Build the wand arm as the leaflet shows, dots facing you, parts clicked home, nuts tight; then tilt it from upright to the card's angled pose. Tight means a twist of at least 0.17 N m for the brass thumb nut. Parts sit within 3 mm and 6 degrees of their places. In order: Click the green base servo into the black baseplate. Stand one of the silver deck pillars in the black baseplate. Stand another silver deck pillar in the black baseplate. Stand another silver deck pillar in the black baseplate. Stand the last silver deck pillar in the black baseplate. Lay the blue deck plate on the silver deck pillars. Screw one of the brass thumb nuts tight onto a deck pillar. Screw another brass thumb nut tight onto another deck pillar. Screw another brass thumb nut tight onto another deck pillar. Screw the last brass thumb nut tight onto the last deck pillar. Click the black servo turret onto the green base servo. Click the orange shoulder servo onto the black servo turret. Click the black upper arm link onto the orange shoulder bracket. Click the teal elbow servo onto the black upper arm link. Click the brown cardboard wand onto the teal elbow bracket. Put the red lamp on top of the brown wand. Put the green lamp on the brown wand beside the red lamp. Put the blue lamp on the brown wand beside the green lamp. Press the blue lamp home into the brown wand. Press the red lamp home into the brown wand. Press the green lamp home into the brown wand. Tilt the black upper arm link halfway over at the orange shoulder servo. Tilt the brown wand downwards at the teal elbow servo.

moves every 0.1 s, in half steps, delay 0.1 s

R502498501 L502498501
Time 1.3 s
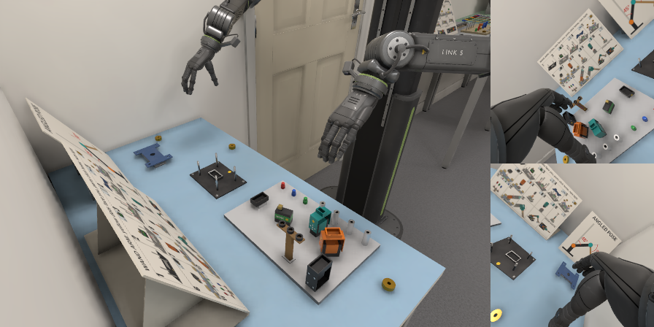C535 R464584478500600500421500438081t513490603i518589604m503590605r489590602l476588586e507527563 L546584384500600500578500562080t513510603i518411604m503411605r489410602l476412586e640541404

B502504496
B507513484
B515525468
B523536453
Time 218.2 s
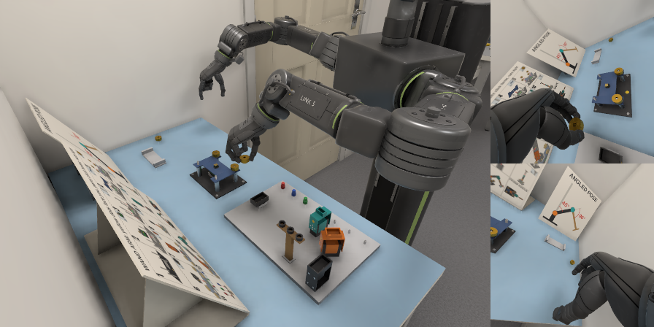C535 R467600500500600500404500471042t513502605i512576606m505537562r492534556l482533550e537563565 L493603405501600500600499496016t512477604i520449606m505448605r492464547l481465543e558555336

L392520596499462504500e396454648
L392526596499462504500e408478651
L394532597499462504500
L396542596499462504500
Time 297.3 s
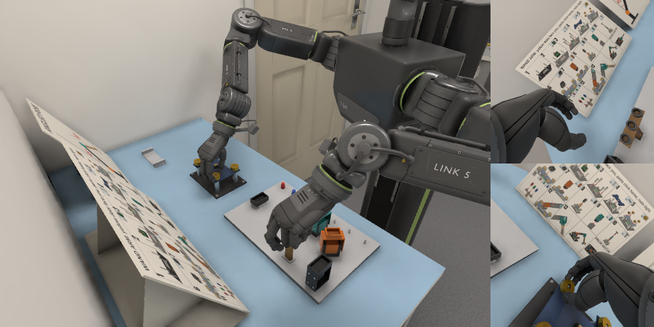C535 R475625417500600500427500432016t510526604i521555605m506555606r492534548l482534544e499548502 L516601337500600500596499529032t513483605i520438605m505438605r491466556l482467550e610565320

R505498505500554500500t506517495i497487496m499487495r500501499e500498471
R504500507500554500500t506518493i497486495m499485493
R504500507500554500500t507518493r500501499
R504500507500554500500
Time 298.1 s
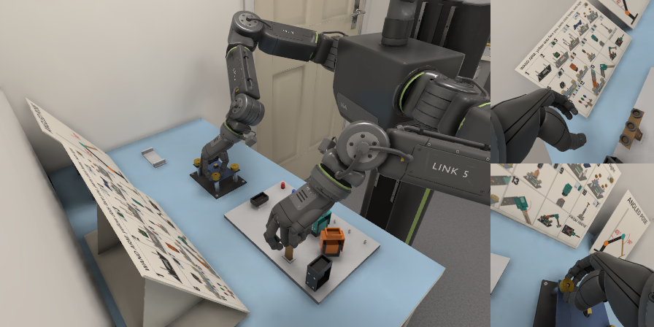C535 R475625418500600499401500484014t509528603i521556606m506553605r492536547l482535543e499548492 L516601337500600500596500529032t513483605i520438605m505438605r491466556l482467550e610566320

R508498500500554500500t510520492i496482493e510494443
R508498500500554500500t512518493i495485494m499487494e515484440
R509498498500554500500t513514495i495486495m499490495e521476431
R507498496500544500500t513511496i496487496m499493497e521478439
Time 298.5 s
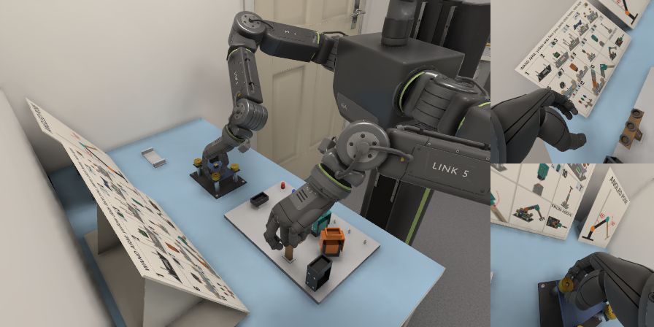C535 R475625418500600500401500514011t508530603i520556606m506551605r492536547l482535543e501547484 L516601337500600500596500529032t513483605i520438605m505438605r491466556l482467550e610565320

R507496496500528500500i498487496
R506496493500514500500t513511496i498482494m500497499
Rt512512496
Ri498481493
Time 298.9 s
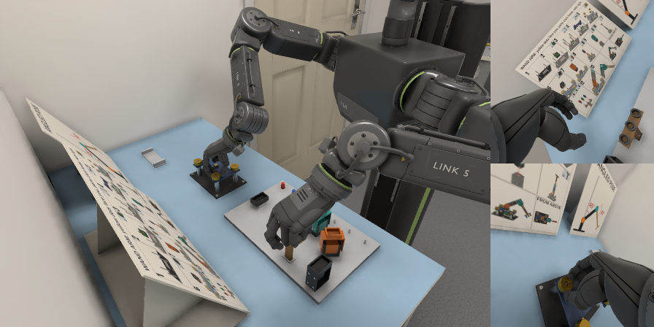C535 R476625418500600500405499530011t511529603i519557606m505548603r492536547l482535543e503544478 L516601337500600500596500529032t513483605i520438605m505438605r491466556l482467550e610565320

Rt510514495
Rt508511496i499485495m500498499
R498498493t503504499i499495499m500499500
R494498492t500499500i499501500m500501500
R492498492t500499500i499501500m500501500
R494498492498494499500t501499500i500502500m500502500
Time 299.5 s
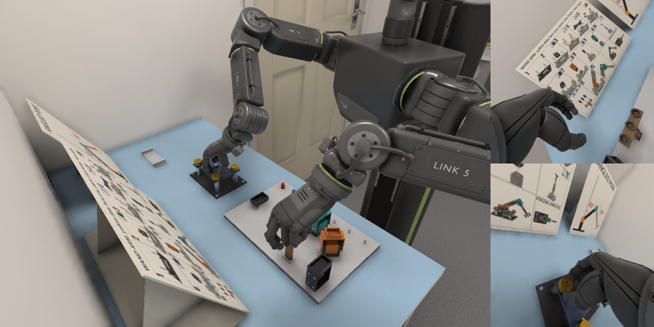C535 R476625418500600501405500530013t510528604i519558606m504549604r492536547l482535543e503544477 L516601337500600500596500529032t513483605i520438605m505438605r491466556l482467550e610565320

R496498493498462499500t502499500i500503500m500503500
R498498493498426499500t503496500i500504500m501507500r500499501l500500501
R499498496500398500500t504495500i501501500m501509501r500498503l501498502e481508582
R502498501500386500500t505495501i501499500m501508501r500499505l500499504
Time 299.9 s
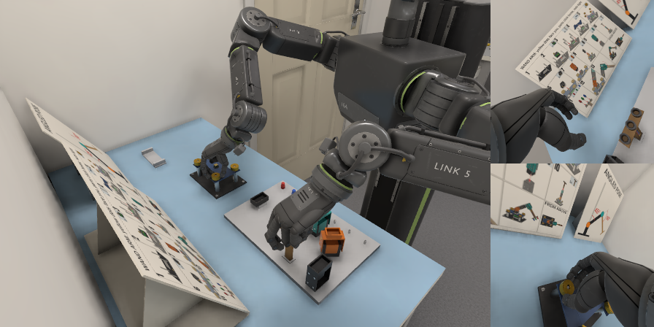C535 R475625417500600500401500515022t509523604i519561606m504554604r492536547l482535543e502544480 L516601337500600500596500529032t513483605i520438605m505438605r491466556l482467550e610565320

R503498505500382500500m501504501l500499503
R503498505498382499500t501499500m501501500r500500502e493506585
R503500505498382499500t499501500m500499500r500500502l500500501e495514577
R501498502498388499500l500500501
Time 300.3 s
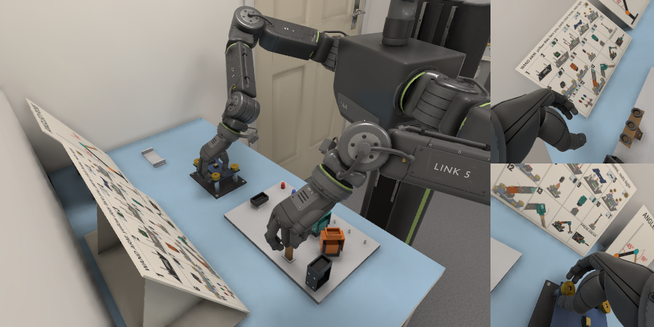C535 R475625417500600501412501452029t514518605i520560606m505560605r492534552l482533547e500546495 L516601337500600500596500529032t513483605i520438605m505438605r491466556l482467550e610565320

R501498502496418501500r500500502
R499496502496454501500r500500502l500500501
Rl501500501
Rl501500501
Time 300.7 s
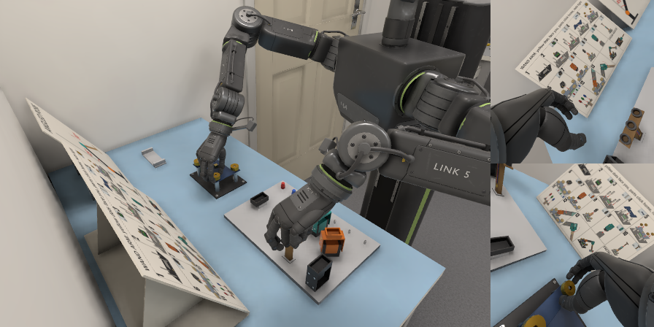C535 R475625417500600501446500416028t513520605i520560606m505559605r492534554l481533548e500547502 L516601337500600500596500529032t513483605i520438605m505438605r491466556l482467550e610566320

Rr500500501l501500502
hold
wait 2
R502498501t500503500i500495499m500498500
R502498499t500505500i500493499m500496500
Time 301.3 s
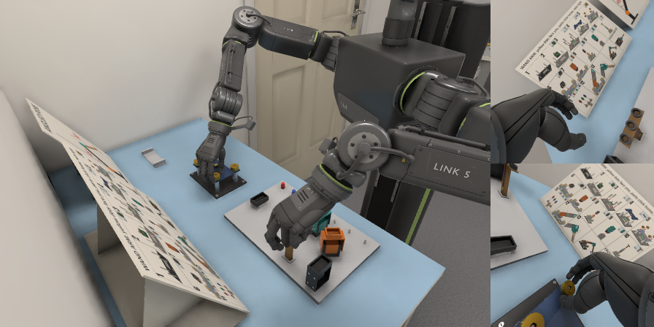C535 R475625417500600500448500415028t513520605i520560606m505559605r492534555l482533550e500547503 L516601337500600500596500529032t513483605i520438605m505438605r491466556l482467550e610566320

Rt500505500m500496500
R502500501500502500500t500500499i500496500m500496500
R503500505500516500500t500500499m500496500
R502500507500532500500t501514496i499495498m500495498r500500499l500500499
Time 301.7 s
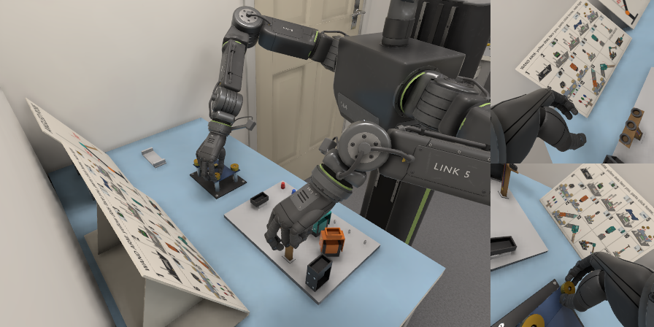C535 R475625416500600500448500415020t512522605i520554605m505555605r492534555l482533550e500547502 L516601337500600500596500529032t513483605i520438605m505438605r491466556l482467550e610566320

R504498507500544500500t503526491i499490496m500490495r500500497l500500498
R506498508500550500500t504535484i498483493m499484492
R504498507499552502500t505536481i497481492m499480490l500500498
R502498507499554502500t507537478i496479491m499477488r500500498l500500498
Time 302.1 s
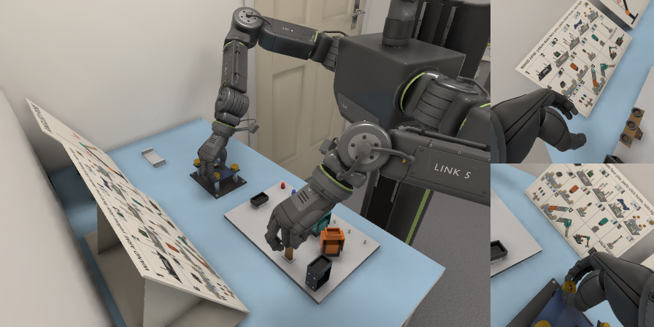C535 R476625417500600500432500427015t512527603i521553605m505556605r492534553l482533548e500547502 L516601337500600500596500529032t513483605i520438605m505438605r491466556l482467550e610566320

R503498505499554502500r500500498
R500498508500554500500t509534481i497480491r500500498l501500498
R501498511500554500500t510532482i501480492m501479489r500500498
R501498511500554500500t511530485i502482493m502481491r500500498l500501498e501500461
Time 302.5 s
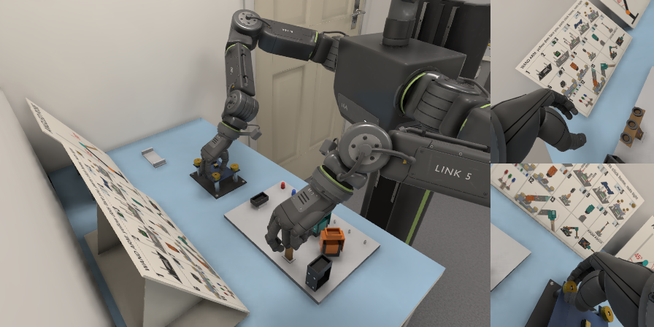C535 R476625416500600500414500450015t508528603i515554605m502556605r492534551l482533546e499549498 L516601336500600500596500529032t513483605i520438605m505438605r491466556l482467550e610566320

R502498509502554501500t511528487i501483494m503483492r500500498l500500498e502496455
R503498505502554501500t510525488i498484494m505486494r500501498l500500498e503498451
R503500503502554501500t509522490i496485494m503487494l500501499
R503500503500554500500t509519492i496486495m502489495
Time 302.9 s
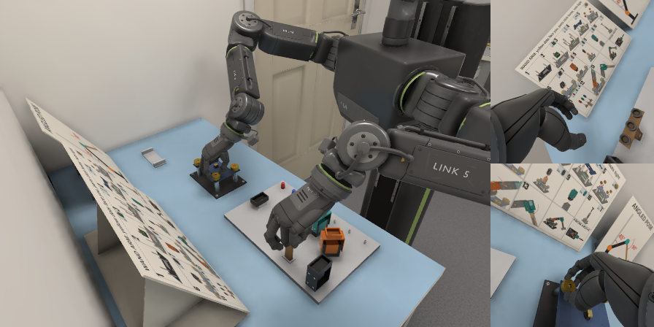C535 R476625417500600500403500477014t509529603i521555605m503555605r492534549l482534544e499548492 L516601337500600500596500529032t513483605i520438605m505438605r491466556l482467550e610565320

R506498502501554498500t510517494m500488495r499501499e508498448
R506498500501554498500i497483494l500501499e515484440
R506498500501554498500t511519493e518480435
R507498498500552500500t512520492r500501499e522476436
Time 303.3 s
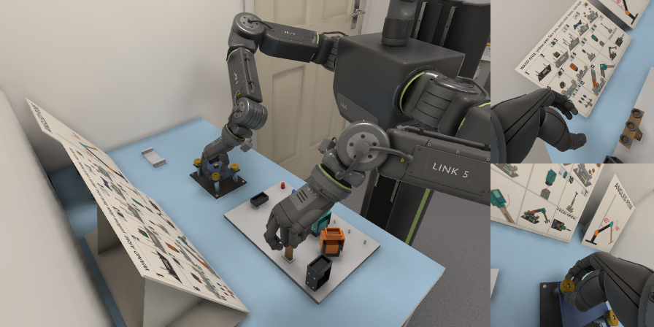C535 R475625417500600500400500506015t507528603i521556605m505554605r491536548l482535543e500548485 L516601337501600500596499529032t513483605i520438605m505438605r491466556l482467550e610566320

R507498496500536500500t513520492i497482493
hold
hold
Rt515519492i497481493
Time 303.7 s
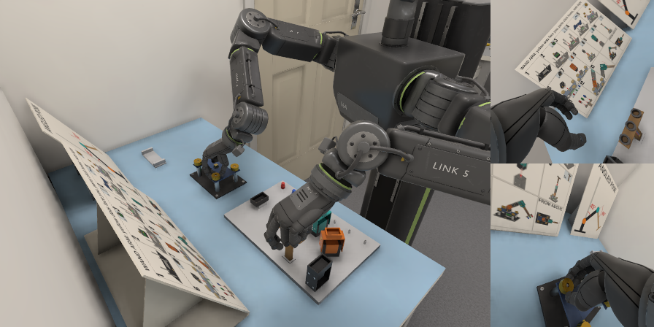C535 R475625418499600500404499529012t507530603i520556605m505552604r491536547l482536542e503545478 L516601337500600500596500529032t513483605i520438605m505438605r491466556l482467550e610566320

hold
Rt516518492m500492496
R504498495t509509497i498491497m500496498
R499498496t499500500i499500500m500499500
R495498495t500499500i500501500m500501500
Rt501499500i500501500m500501500
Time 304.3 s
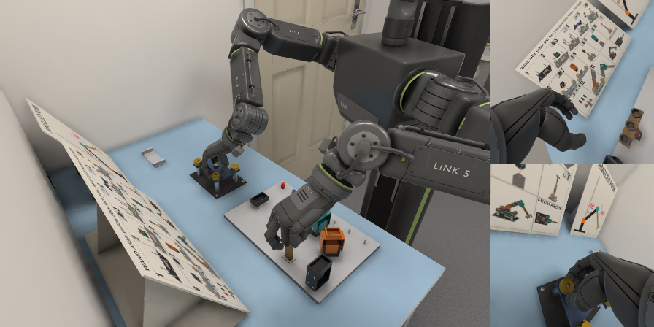C535 R475625417500600500404499529014t505528603i521556606m505553604r492536547l482536542e503545477 L516601337500600500596500529032t513483605i520438605m505438605r491466556l482467550e610566320

R499496498t502498500i500502500m500502500
R500490500t503498500i500503500m500502500
R500480500500500500500t505490501i500508500m500509500r500499503l500499503
R499464502t507483501i499512500m500517500l500499502e510472501
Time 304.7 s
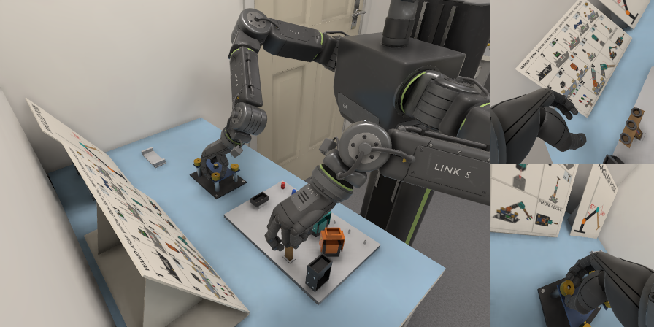C535 R475624417500600500404500529021t506524603i521559606m505556605r492536547l482535542e503545477 L516601337500600500596500529032t513483605i520438605m505438605r491466556l482467550e610565320

R504456501500496500500t507479501i499516500m500519500r500498506l501498505e514462502
R509458498500486500500t503486501i499510500m500511501r500500503l501498503
R519464493500474500500t501494500m500504500r500500503l501498503
R532470484500464500500t500499500r500500502l500499502
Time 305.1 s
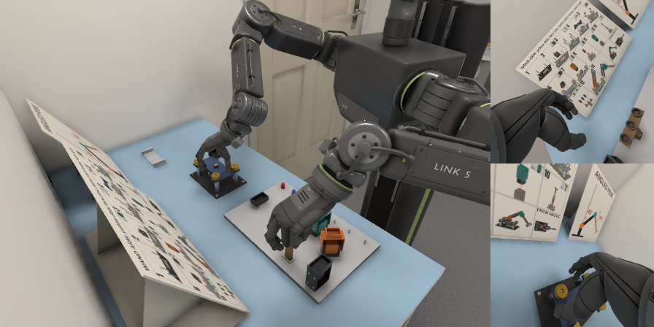C535 R475618416499600500403499526058t512504604i520574606m505575605r492535552l482533547e505540478 L516601337500600500596500529032t513483605i520438605m505438605r491466556l482467550e610565320

R546476478500458500500
R553482473500454500500r500500502l500500501
R558488473501454498500l500500501e507484504
R558494471499452498500r500500501e506488502
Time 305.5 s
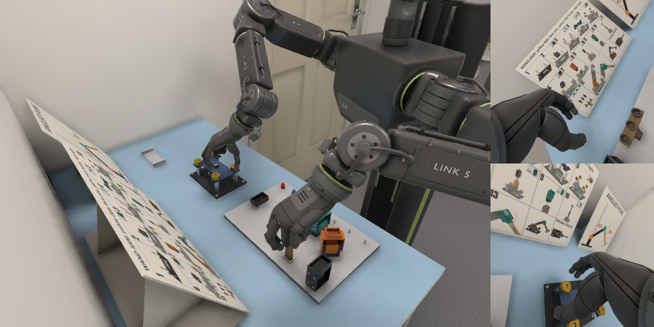C535 R482615413499600500400499503058t512504604i520574606m505574605r492535554l482532549e506536480 L516601337500600500596500529032t513483605i520438605m505438605r491466556l482467550e610565320

R559496469499454498500r500499501
R559500469498454499500
R558502471500454500500
R558506471500454500500e494512498
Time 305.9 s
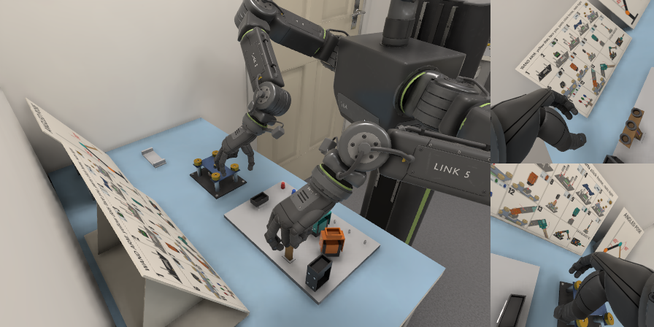C535 R491614407500600500403500477058t512504604i520574606m505574605r492534556l482532550e507535480 L516601337500600500596500529032t513483605i520438605m505438605r491466556l482467550e610565320

R558508471500454500500
R558514471498454499500
R551516475498456499500
R538520482499460498500e482536505
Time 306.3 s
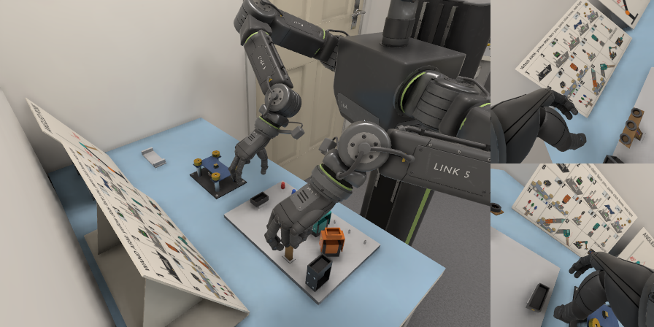C535 R501616402499600500412500453058t512504604i520574606m505574605r492534556l482532550e506536479 L516601337500600500596500529032t513483605i520438605m505438605r491466556l482467550e610565320

R524522490501470498500e479542509
R512522495500482500500
R506518500
R504510501
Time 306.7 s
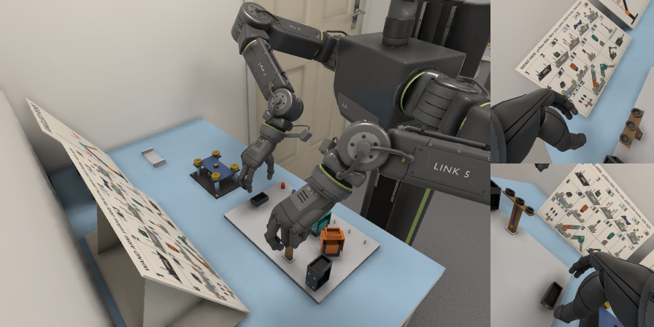C535 R504620400500600500421500439058t512504604i520574606m505574605r492534556l482532550e504541480 L516601337500600500596500529032t513483605i520438605m505438605r491466556l482467550e610565320

hold
hold
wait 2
R499508502498500499500
R499520502
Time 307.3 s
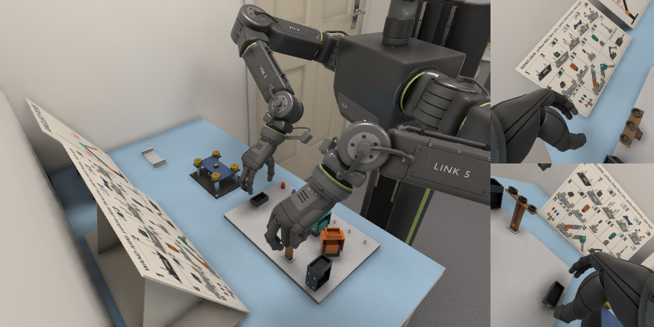C535 R505621400500600500421500439058t512504604i520574606m505574605r492534556l482532550e503543480 L516601337500600500596500529032t513483605i520438605m505438605r491466556l482467550e610565320

R499540502499500498500e489540495
R501552502e482564499
R501554502e484562498
R501546502
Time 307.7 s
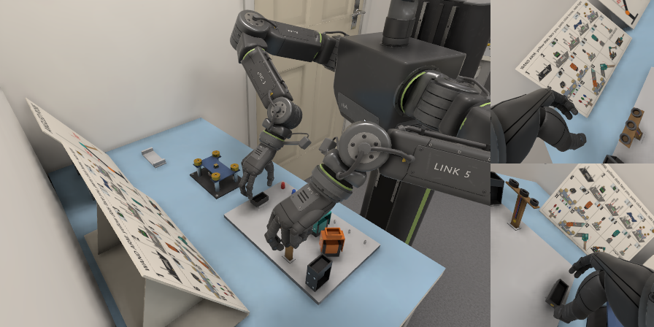C535 R504626400501600500421500439058t512504604i520574606m505574605r492534556l482532550e501548479 L516601337500600500596500529032t513483605i520438605m505438605r491466556l482467550e610565320

R501528502
hold
R501504502
hold
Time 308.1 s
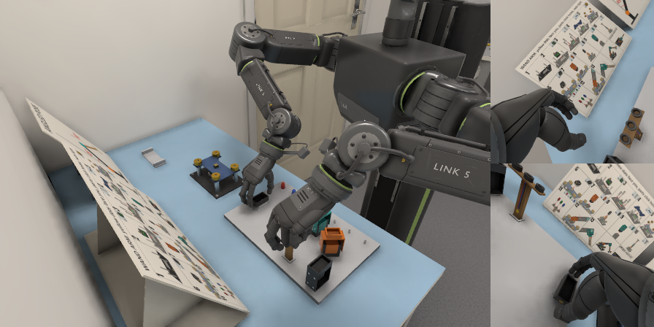C535 R504632400501600500421500439058t512504604i520574606m505574605r492534556l482532550e500554479 L516601337500600500596500529032t513483605i520438605m505438605r491466556l482467550e610566320

hold
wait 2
Rt500504500i500499499m500497500
Rt500509500i500493499m500492500
Rt500512500i500489500m500488500
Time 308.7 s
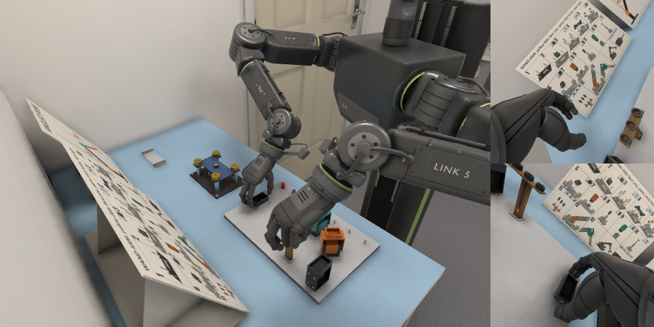C535 R504632400501600500421500439055t513506604i520573605m505573605r492534556l482532550e500554479 L516601337500600500596500529032t513483605i520438605m505438605r491466556l482467550e610566320

Rt500502500i500499500m500499500
Rt501507499i500496500m500498499r500500499l500501500
Rt501513498i500494499m500495498r500500497l501501498
R502498501t501518497i499490499m500491498
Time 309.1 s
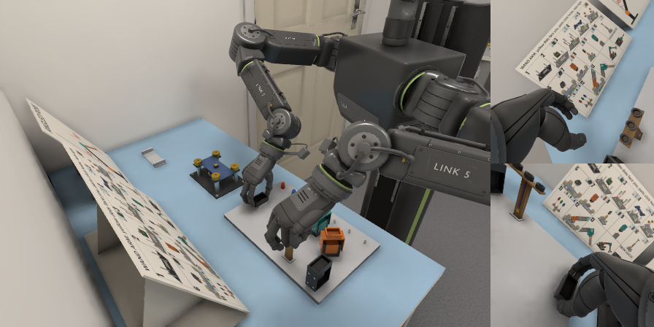C535 R504632400501600500421500439041t513513604i520567605m505567605r492534555l482533549e500554479 L516601337500600500596500529032t513483605i520438605m505438605r491466556l482467550e610566320

R502490501
R501480502t501517497i499490499m500491499r500500498l500500498
R501464502r500500498
R498450506r500500498l500500498
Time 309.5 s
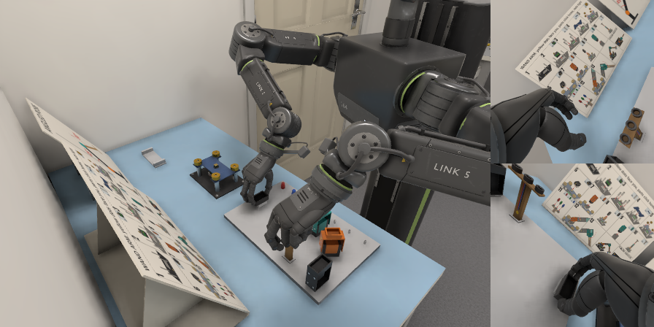C535 R505630400501600500421500439039t513514604i519566605m505566605r492534552l482533547e500553479 L516601337500600500596500529032t513483605i520438605m505438605r491466556l482467550e610566320

R487438517t501518496r500500498l500500498
R470430533e502454551
R446434558r500500498l500501498e501456577
R427442577e502462598
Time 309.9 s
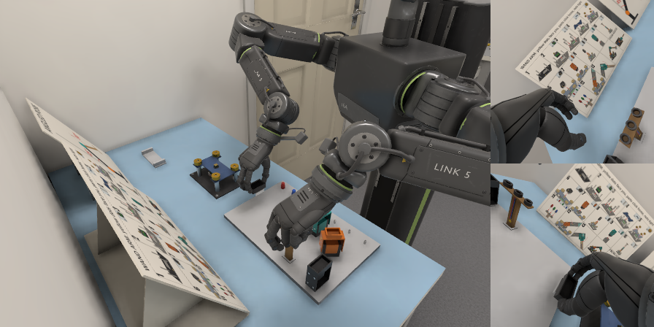C535 R502621403501600499421500439039t513515604i520566605m505566605r492534550l482533545e500548484 L516601337500600500596500529032t513483605i520438605m505438605r491466556l482467550e610565320

R412456592500498500500e502478613
R406466598r500501499l500501499e506488614
R403478602e509500610
R405488600e511506601
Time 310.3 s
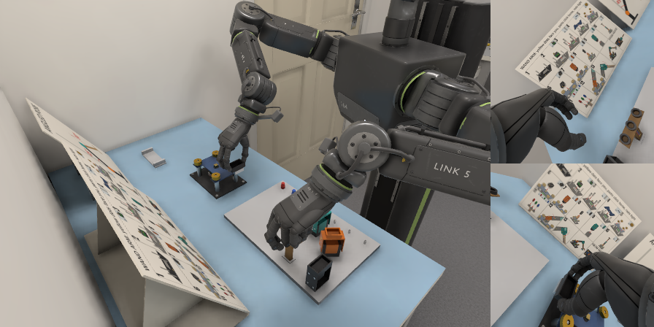C535 R488614417501600499422500438039t513515604i520566605m505566605r492534548l482535543e501543501 L516601337500600500596500529032t513483605i520438605m505438605r491466556l482467550e610565320

R420502586e511512580
R439512568501500502500r499501499
R465522542
R484524520
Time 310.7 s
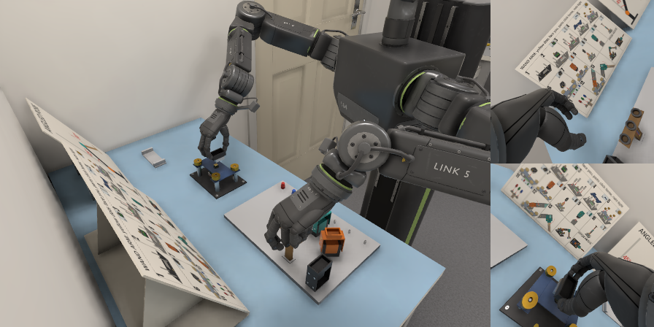C535 R475614430500600499422500438039t513515604i520566605m505566605r492535548l482535543e503544515 L516601337500600500596500529032t513483605i520438605m505438605r491466556l482467550e610566320

R496522507
R499518502500500500500
hold
hold
